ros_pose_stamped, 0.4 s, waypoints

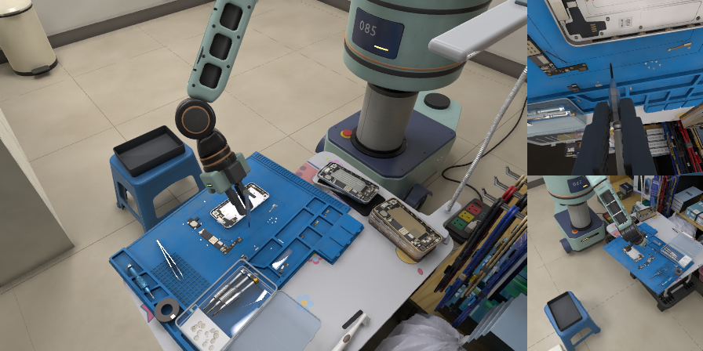R 674 129 481, -10 55 -83, -99 -17 0, 10. Camera 945 521 1083, -44 -55 -71, -77 63 -1
pose: {position: {x: 0.6745, y: 0.1294, z: 0.4812}, orientation: {x: -0.732, y: 0.615, z: 0.223, w: 0.188}}
gripper: {position: 0.0097}

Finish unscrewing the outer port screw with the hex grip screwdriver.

pose: {position: {x: 0.6746, y: 0.1294, z: 0.4728}, orientation: {x: -0.732, y: 0.615, z: 0.223, w: 0.188}}
gripper: {position: 0.0000}
